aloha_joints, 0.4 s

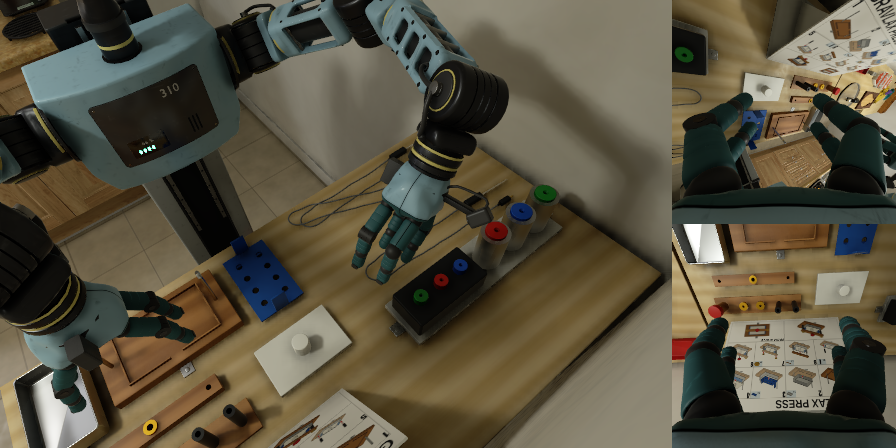R joints 129 27 -116 67 -56 98 125, 539 -185 316, 0 0 -100, 0 100 0, 112, tips 19 -66 131, 19 66 131, -19 66 131, -19 -66 131. L joints 120 31 -117 57 -33 78 -51, 604 142 294, 8 -56 -83, 31 -77 55, 62, tips 19 38 131, 19 -40 131, -19 -40 131, -19 40 131. Torso joints 698. Base. Camera 834 -44 776, -53 27 -81, 56 82 -9
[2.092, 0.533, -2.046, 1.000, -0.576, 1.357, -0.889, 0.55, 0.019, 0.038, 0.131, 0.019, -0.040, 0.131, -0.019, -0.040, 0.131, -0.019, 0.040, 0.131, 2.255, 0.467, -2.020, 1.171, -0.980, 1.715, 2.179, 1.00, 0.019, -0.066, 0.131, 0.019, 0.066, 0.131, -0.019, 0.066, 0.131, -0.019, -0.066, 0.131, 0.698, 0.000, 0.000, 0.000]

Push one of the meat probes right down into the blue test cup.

[1.989, 0.852, -1.986, 1.279, -0.413, 0.882, -0.688, 0.31, 0.019, 0.026, 0.131, 0.019, -0.024, 0.131, -0.019, -0.024, 0.131, -0.019, 0.028, 0.131, 2.255, 0.467, -2.020, 1.170, -0.980, 1.716, 2.179, 1.00, 0.019, -0.066, 0.131, 0.019, 0.066, 0.131, -0.019, 0.066, 0.131, -0.019, -0.066, 0.131, 0.697, 0.000, 0.000, 0.000]
